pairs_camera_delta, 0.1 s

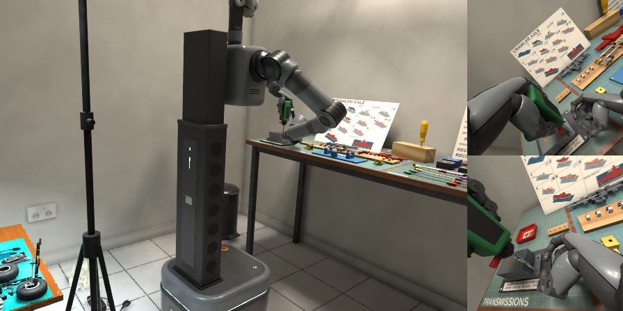R 292 -96 1904, -59 29 76, 81 20 55, 6, tips 17 30 108, 25 62 109, 6 44 74, -13 40 67. L 284 -231 1906, 2 98 21, -85 13 -51, 35, tips 16 -18 123, 26 -70 124, 6 -70 124, -16 -87 121. Base. Camera 1135, 5 -98 -21

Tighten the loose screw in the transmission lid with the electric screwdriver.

R: position x=+1 y=+1 z=+1 rotation rx=-0.1 ry=+0.0 rz=+0.1 grip=+1 thumb thumb_x=+0 thumb_y=-1 thumb_z=+0 index index_x=+0 index_y=+0 index_z=+0 middle middle_x=+0 middle_y=+0 middle_z=+0 ring ring_x=+0 ring_y=+0 ring_z=+1 | L: position x=-1 y=+9 z=+3 rotation rx=-0.2 ry=-0.1 rz=+0.3 grip=-15 thumb thumb_x=+6 thumb_y=-37 thumb_z=-12 index index_x=-2 index_y=+23 index_z=-8 middle middle_x=+0 middle_y=+15 middle_z=-5 ring ring_x=+0 ring_y=+0 ring_z=+0 | base forward=+0 left=+0 turn_left=+0.0
